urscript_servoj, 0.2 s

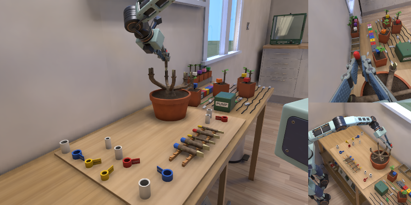R joints 2 63 34 64 85 -74 113, 778 -19 272, 48 -68 -55, -82 -57 0, 12. Torso joints 423. Camera -50 416 376, 86 -38 -33, -42 -91 -4
servoj([0.0268, 1.1044, 0.5991, 1.1152, 1.4898, -1.2894, 1.9686])
rq_move(232)
set_torso([0.423])

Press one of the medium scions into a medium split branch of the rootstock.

servoj([0.0358, 1.1349, 0.6202, 1.1108, 1.4560, -1.2943, 1.9845])
rq_move(255)
